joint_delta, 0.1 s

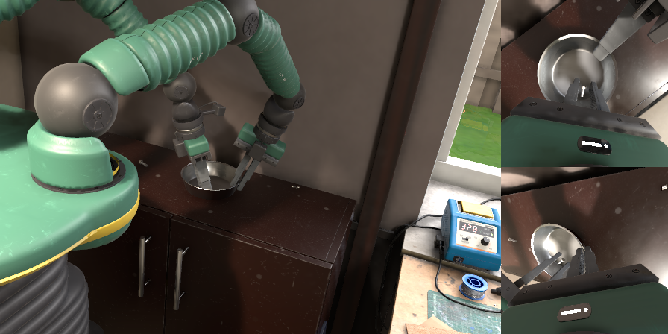R joints 17 65 6 69 14 56 -39, 566 -240 31, -9 33 -94, 24 -91 -35, 7. L joints -28 63 15 79 -24 24 9, 523 -172 22, 20 -21 -96, -71 -71 0, 24. Torso joints 674. Base. Camera -467 -678 651, 83 33 -45, 42 -90 11

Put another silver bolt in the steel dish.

R500498500503500497500498 L510458508530506513496500
